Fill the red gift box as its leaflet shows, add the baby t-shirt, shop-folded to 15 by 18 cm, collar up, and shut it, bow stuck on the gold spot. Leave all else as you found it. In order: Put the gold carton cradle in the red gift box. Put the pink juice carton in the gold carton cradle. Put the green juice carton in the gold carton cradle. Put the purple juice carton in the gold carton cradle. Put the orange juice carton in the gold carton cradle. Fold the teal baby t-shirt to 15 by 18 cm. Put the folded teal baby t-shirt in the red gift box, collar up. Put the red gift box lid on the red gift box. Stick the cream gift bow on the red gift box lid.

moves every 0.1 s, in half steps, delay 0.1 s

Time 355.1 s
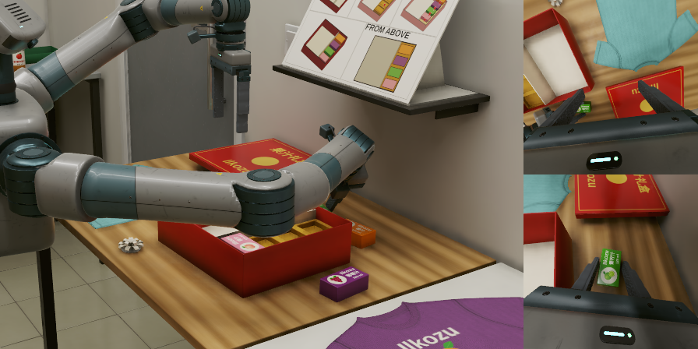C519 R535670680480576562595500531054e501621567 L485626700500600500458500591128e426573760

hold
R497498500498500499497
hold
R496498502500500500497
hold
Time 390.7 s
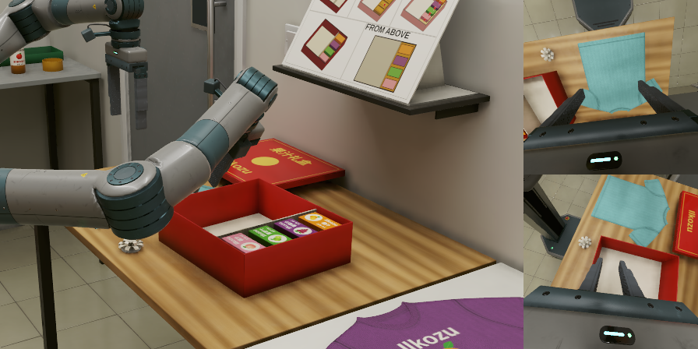C519 R472640636463583541574500568039e450611543 L426626704500600500446500584128e359574754

R497496500
R497490500e502492504 L497490500e504494498
R497478500e502480504 L497478500e504482498
R497460500e502464504 L497462500e504466498
R497446500e503452505 L496448502e504456498
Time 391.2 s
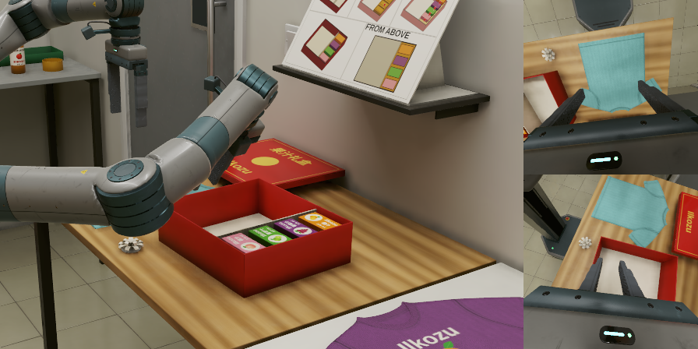C519 R472638635463583541574500568039e450610542 L426624704500600500446500584128e359573754

R497434500e503444508 L496436502e504446495
R496434502e503444508 L497434500e504446495
R496440502e503446505 L497440500e504448495
R497446500e503450505 L497444500e505452497
R497446500e503450505 L497446500e504452498
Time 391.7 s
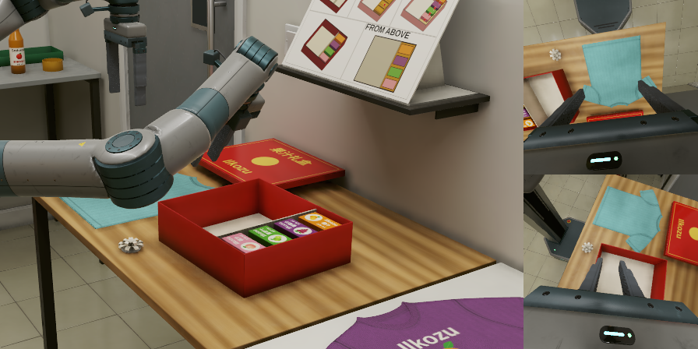C519 R472625636463583541574500568039e450598543 L426611704500600500446500584128e359561754

R497446500e503448505 L497446500e504450498
R496446502e502448504 L497446500e504450498
R496446502e502448504 L496446502e504450498
R497444500e502448504 L496446502e504450498
R497444500e502448504 L496446502e504450498
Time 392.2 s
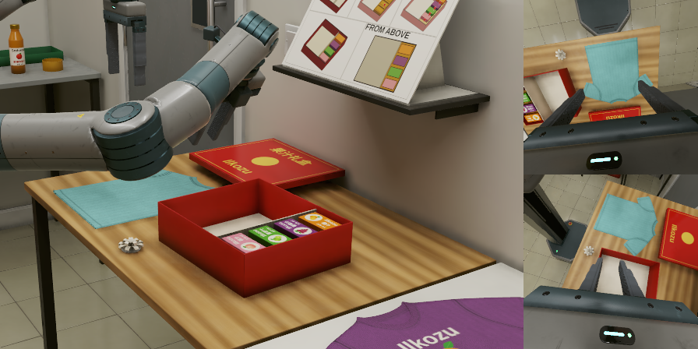C519 R472614636463583541574500568039e450587543 L426600704500600500446500584128e359550754

R497446500e502448504 L497448500e504452498
R497448500e502450504 L497448500e504454498
R497450500e502452504 L497450500e504454498
R497456500e503454503 L497456500e506456500
R496468502e502464501 L497468500e506466502
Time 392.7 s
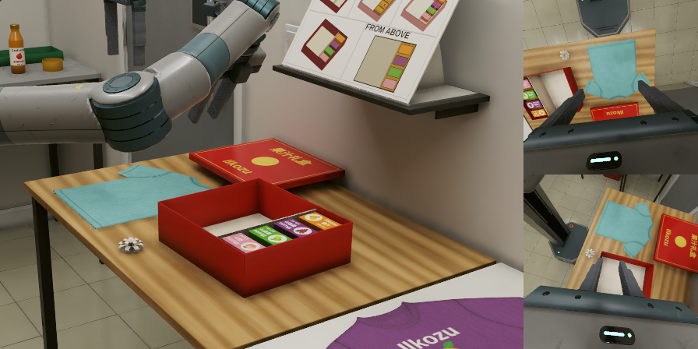C519 R472603635463583541574500568039e450576543 L426589704500600500446500584128e359539754

R496482502
L496494502
hold
hold
hold
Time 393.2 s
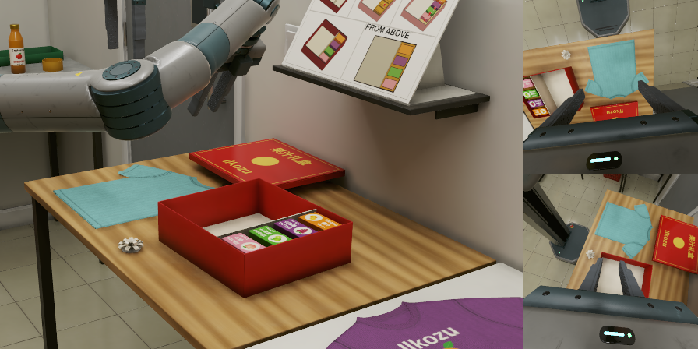C519 R472600636463583541574500568039e450571542 L426586704500600500446500584128e359534754

hold
R495500512497502497500 L491506492500492500497
R497506524495502496500 L488518484500482500493
R497512543492504493500 L483532471500470500500
R499518552489506491500 L481542464500460500493
R498522560488506489500 L478548459500456500500
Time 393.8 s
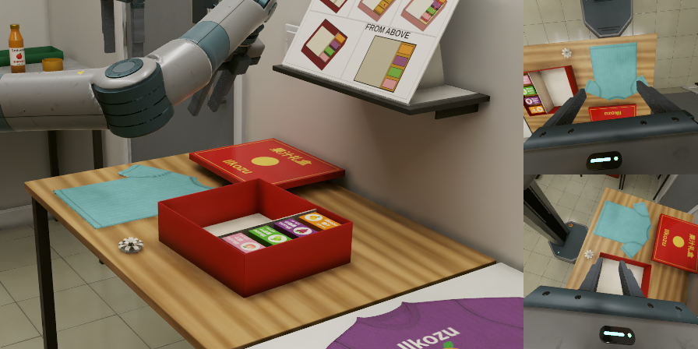C519 R472602640465585539575500566039e452570547 L424590701500600500436500577114e359535754

R500522561488506489500 L478550459498454499493
R498524560489506491500 L478550459498456499500e509498489
R498526557488508492500 L479550460500456500493
R498528554489508491500 L481548462500456500500
R499528552489506491500 L481548462500458500493
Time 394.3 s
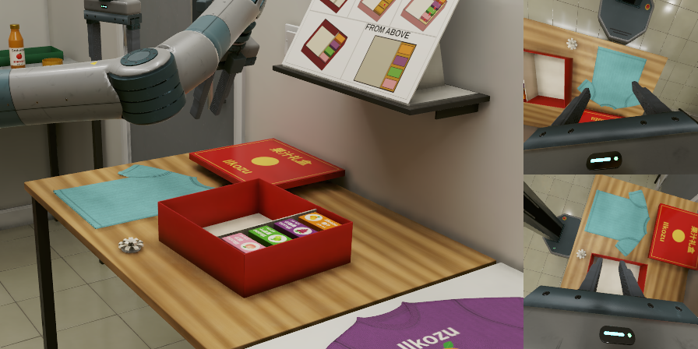C519 R473608653473591532578501563039e456568558 L420601692500600500414500552100e361534752

R499530550489506491500 L482548463498458499500
R499530550489506491500 L481550464498460499494
R499532547489506491500 L482550466498462499500
R497532546489504491500e509494550 L484550467500464500494
R497534543491504492500e509494553 L485548468500464500500
